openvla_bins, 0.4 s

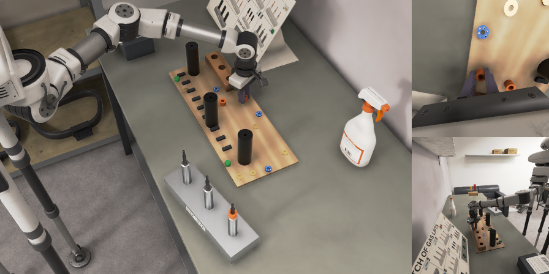R 128 -132 1623, 4 62 78, -65 61 -46, 20. Base. Camera 1209, -4 -63 -78

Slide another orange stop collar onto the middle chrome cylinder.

121 124 90 128 128 128 0 128 128 128
